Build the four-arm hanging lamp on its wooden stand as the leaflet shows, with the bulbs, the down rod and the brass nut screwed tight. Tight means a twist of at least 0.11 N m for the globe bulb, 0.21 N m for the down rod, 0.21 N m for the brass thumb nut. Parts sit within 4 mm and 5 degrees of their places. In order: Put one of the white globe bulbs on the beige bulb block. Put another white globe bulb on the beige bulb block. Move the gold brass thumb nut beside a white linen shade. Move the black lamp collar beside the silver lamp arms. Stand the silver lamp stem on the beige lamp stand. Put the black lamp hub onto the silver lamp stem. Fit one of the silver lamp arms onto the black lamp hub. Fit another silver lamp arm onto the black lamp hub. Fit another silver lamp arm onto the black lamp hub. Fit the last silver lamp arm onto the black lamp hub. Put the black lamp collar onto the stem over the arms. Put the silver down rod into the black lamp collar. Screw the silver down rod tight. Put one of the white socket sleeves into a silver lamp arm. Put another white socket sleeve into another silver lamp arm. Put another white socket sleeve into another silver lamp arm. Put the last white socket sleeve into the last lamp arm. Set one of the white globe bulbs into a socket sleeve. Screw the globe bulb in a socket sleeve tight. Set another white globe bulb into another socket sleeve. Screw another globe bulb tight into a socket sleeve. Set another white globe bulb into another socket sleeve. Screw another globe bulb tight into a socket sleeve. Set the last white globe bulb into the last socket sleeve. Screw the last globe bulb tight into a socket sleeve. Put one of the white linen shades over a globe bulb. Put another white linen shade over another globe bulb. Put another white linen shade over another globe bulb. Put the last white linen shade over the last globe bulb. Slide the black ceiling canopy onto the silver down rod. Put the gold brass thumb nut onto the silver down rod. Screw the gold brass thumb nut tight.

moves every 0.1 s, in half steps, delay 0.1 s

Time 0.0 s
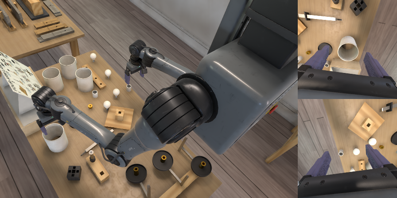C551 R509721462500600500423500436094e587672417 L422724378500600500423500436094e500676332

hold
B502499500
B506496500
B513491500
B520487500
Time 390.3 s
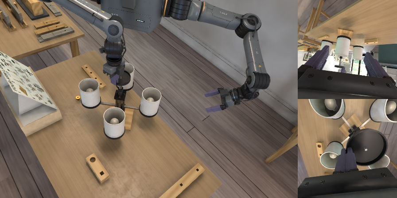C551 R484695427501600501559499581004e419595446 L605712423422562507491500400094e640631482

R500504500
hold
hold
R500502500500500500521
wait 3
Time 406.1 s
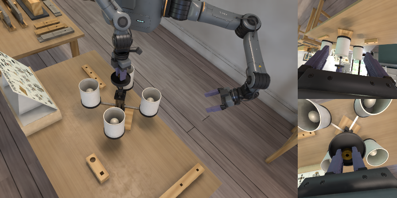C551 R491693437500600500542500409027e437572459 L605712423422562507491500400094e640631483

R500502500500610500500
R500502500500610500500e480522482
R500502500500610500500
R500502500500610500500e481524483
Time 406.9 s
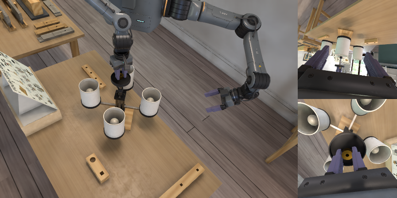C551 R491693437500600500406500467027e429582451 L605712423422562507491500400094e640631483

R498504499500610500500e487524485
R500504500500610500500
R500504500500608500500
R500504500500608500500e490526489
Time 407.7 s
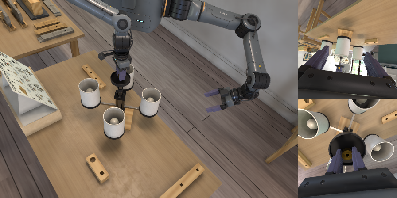C551 R491693437501600500476500597027e423593446 L605712423422562507491500400094e640631482

R500504500500610500500
R498504499500610500500e493524492
R498504499500610500500
R499504502500602500510
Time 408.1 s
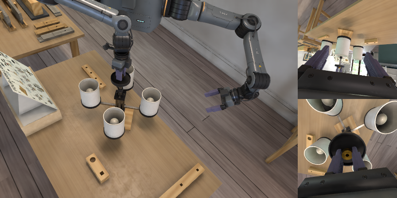C551 R491693437500600500556500583027e422598445 L605712423422562507491500400094e640631482

R499504502500562500507
R500504500500522500500
hold
R500502500
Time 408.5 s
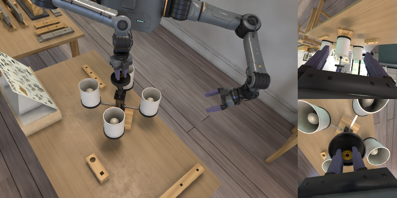C551 R491693437500600500584500555037e421601444 L605712423422562507491500400094e640631482

hold
hold
hold
R500500500500452500500e506482505
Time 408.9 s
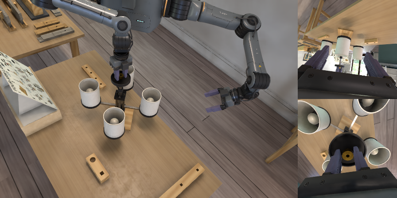C551 R491693437500600500583500555034e421600444 L605712423422562507491500400094e640631483

R500500500500404500500
R500500500500388500500
R499500502500388500500e509476509
R499500502500388500500
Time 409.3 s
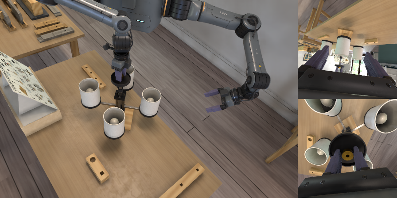C551 R491693437500600500520500598034e423595445 L605712423422562507491500400094e640631482

R500500500500388500500
R500500500500386500500e513474510
R500500500500386500500
R500500500498388499500
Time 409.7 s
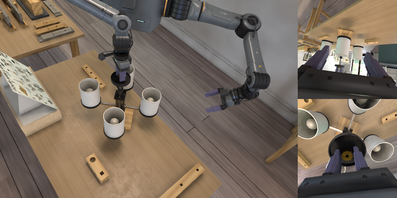C551 R491693437500600500438500578034e425590447 L605712423422562507491500400094e640631482

R500500500500388500500e512474512
R500498500500388500500
R501500498500388500500e513472515
R500500500500388500500
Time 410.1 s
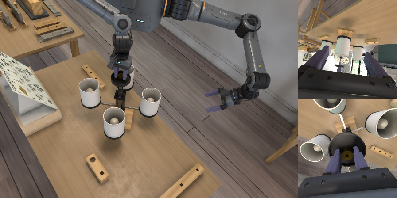C551 R491693437500600500400500505034e428584450 L605712423422562507491500400094e640631482

R500500500500388500500
R500500500498388499500e515472515
R500500500498388499500
R500500500500388500500
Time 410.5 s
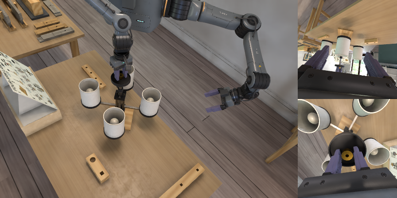C551 R491693437500600499431500428034e432578453 L605712423422562507491500400094e640631482

R500500500500386500500e519476517
R500500500500388500500
R500500500500388500500
R500498500500388500500e524476520
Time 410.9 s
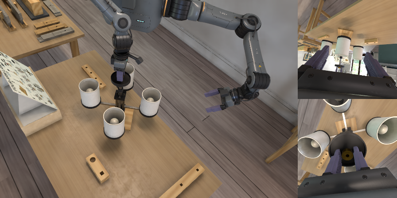C551 R491693437500600500510500400034e436574457 L605712423422562507491500400094e640631482

R498500499500386500500
R500500500500386500500
R500500500500388500500e528480521
R500500500500388500500
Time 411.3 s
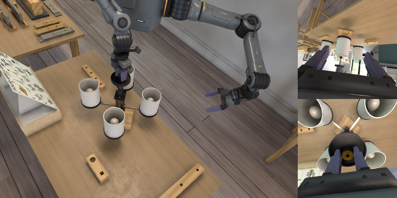C551 R491693437500600500582500443034e442568461 L605712423422562507491500400094e640631482

R500500500500396500466
R500498500500436500500
R500500500500478500500
R500500500
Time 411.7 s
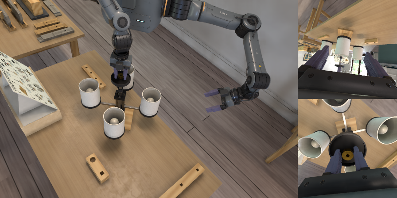C551 R491693437500600500599499489034e445566464 L605712423422562507491500400094e640631482

hold
hold
R500500500500508500500
R500500500500550500500
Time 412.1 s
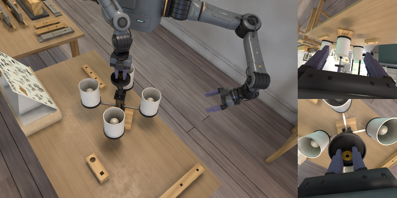C551 R491693437501600500599499487027e445566464 L605712423422562507491500400094e640631482

R500500500500594500500e481514485
R498500499500614500500
R498500499500618500500
R500500500500616500500e476520480
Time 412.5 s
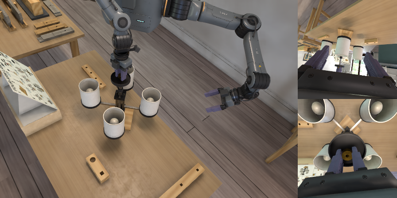C551 R491693437500600500560499420027e439570460 L605712423422562507491500400094e640631482

R500500500500618500500
R500500500500618500500
R498500499500618500500e477522483
R500500500500618500500
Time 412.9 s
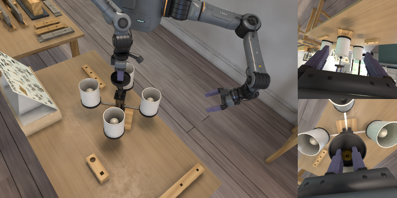C551 R491693437500600500475500403027e434575455 L605712423422562507491500400094e640631482

R500500500500618500500
R500498500500616500500e481522485
R500500500500618500500
R500500500500618500500e484524486
